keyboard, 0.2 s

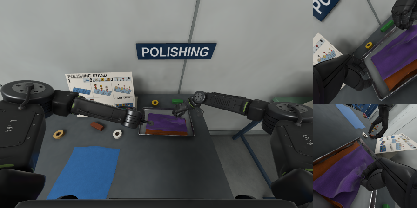R 141 565 400, -2 100 8, -100 -2 4, 0, tips 13 36 102, 18 47 105, 4 47 104, -11 44 102, -23 45 92. L -83 526 333, 1 100 0, -4 0 -100, 20, tips 13 -23 104, 18 -56 105, 4 -56 105, -11 -56 102, -23 -58 92. Base. Head 0 48. Camera 629, 0 75 67, 100 0 0

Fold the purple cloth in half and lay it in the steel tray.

R> a1 s3 middle 0 -1 -1
